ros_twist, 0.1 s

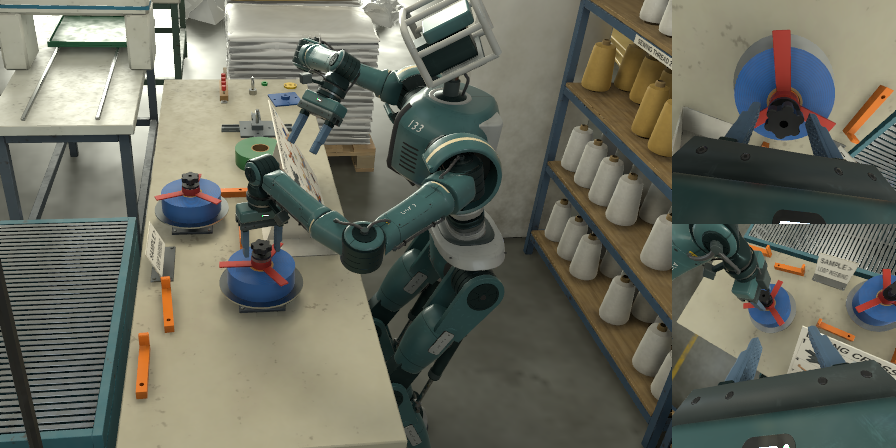R 378 8 336, 49 39 -78, 61 -79 -1, 66. L 487 173 147, 0 -2 -100, 97 25 0, 64. Base. Camera 567 1613 1139, -14 -83 -54, -99 14 6

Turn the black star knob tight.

right_twist: {linear: {x: 0.000, y: 0.000, z: 0.000}, angular: {x: 0.00, y: 0.00, z: 0.00}}
right_gripper: {position: 0.066}
left_twist: {linear: {x: 0.010, y: -0.002, z: 0.001}, angular: {x: 0.00, y: 0.00, z: 0.00}}
left_gripper: {position: 0.036}
cmd_vel: {linear: {x: 0.000, y: 0.000}, angular: {z: 0.00}}
